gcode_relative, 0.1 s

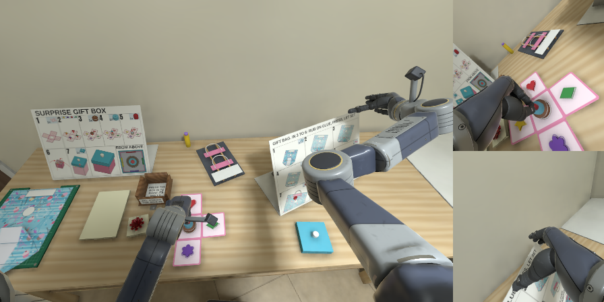R 713 -425 1091, 62 54 -57, 65 -76 0, 96, tips 15 -12 123, 21 106 124, 4 106 125, -13 107 122, -28 104 102. L 401 154 826, -1 4 -100, -99 -11 1, 0, tips 14 -38 125, 17 -48 124, 6 -44 70, -10 -41 62, -21 -39 56. Base. Camera 114 3 1470, 69 4 -73, 5 -100 0

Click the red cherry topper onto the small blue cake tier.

T1 G91 G1 X-0.5 Y0.1 Z0.4
T2 G91 G1 X-0.3 Y0.0 Z0.2
T2 M100 (thumb) 0.0 7.0 0.1
T2 M100 (index) -0.9 -7.3 0.6
T2 M100 (middle) 0.0 0.0 1.6
